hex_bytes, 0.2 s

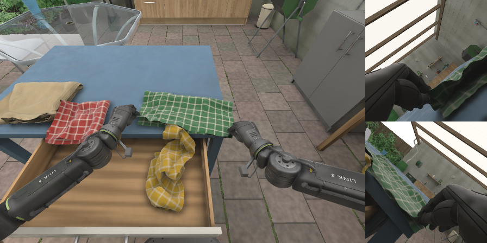R 173 456 336, -21 77 60, -26 -64 73, 0, tips 12 40 104, 18 44 106, 4 38 105, -10 39 103, -23 40 92. L -170 434 401, 24 64 73, -20 77 -61, 0, tips 10 -37 105, 19 -41 105, 3 -43 107, -10 -38 102, -23 -40 92. Base. Head 0 50. Camera 1263, 0 77 64, 100 0 0

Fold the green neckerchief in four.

7F27CD7BA6B182A7D3FFF80080080080080080080080080080080080080080080081286080A8208047FBFFF800800800800800800800800800800800800800800800800800800800800
